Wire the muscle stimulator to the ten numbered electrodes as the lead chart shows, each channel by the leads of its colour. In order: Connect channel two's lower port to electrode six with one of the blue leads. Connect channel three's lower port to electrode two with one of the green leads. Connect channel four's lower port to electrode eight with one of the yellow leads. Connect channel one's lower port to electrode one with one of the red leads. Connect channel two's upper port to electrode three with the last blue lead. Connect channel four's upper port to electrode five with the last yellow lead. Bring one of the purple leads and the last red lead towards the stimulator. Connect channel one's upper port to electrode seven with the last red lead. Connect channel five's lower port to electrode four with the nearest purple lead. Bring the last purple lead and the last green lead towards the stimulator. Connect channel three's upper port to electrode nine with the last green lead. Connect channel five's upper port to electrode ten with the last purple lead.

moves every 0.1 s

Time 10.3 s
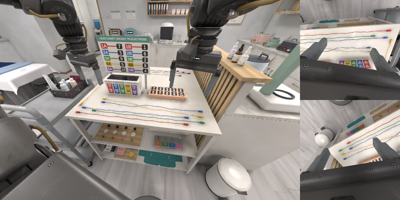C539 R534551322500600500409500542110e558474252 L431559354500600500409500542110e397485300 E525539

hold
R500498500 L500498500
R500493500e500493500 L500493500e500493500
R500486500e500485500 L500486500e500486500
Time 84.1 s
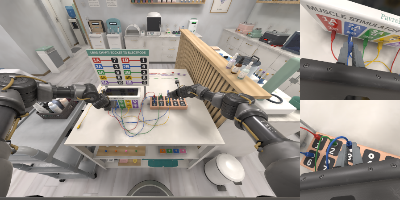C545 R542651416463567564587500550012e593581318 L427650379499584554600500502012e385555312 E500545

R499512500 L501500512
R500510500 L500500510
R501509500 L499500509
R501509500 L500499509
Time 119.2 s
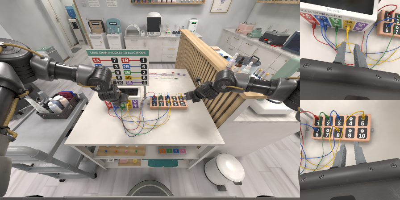C545 R563622374484580558597501525021e627550305 L456619362505584554600500491021e400531317 E500545

R476470460496505499500 L502472474500502500500e500472491
R475470460496505499500e478465512 L502472474500502500500
R475471461496505499500e470455513 L502472474499502501500
R474471462496504498500e464442510 L502474475499502501500
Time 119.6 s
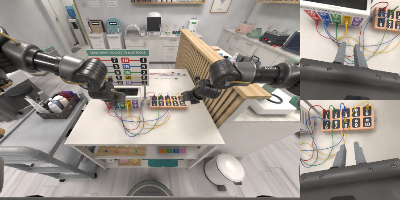C545 R553609357489583555598501518021e618535309 L457607351506584554599500489021e400519312 E500545

R475474463497503498500e461441505 L502478478
R478477467497503499500e462445500 L501482482
R483482474e468457497 L501485486499501500500
R489488483498501499500e479474498 L502490491
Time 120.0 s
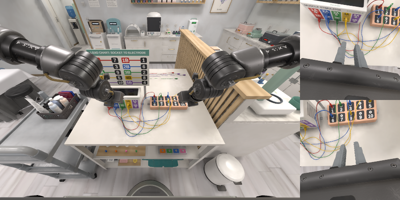C545 R545599344492584553599501514021e605514309 L458600343507585553599500487021e401511309 E500545

Re489490499
R499499499 L501500500500500500500
hold
L500500500
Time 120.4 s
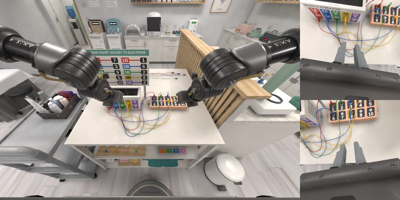C545 R543598342493585552599500514021e601511309 L458598342507585553599500487021e400510308 E500545

hold
B500500504
B500500511
B500500520
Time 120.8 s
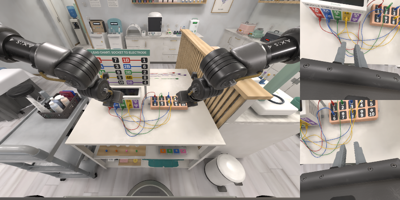C545 R543598342493585552599500514021e601511309 L458598342507585553599500487021e400510308 E500545

B500500528
R498500500 L498500500 B500500535
L498500499 B500500542
B500500549
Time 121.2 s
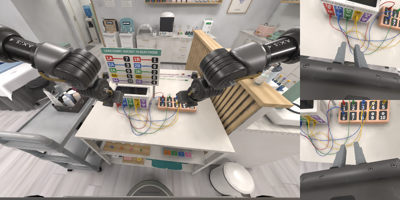C545 R543598342493585552599500514021e601511309 L458598342507585553599500487021e400510308 E500545

R499500500 L499500499 B500500555
B500500561
B500500566
R499499500 L499500500 B500500572
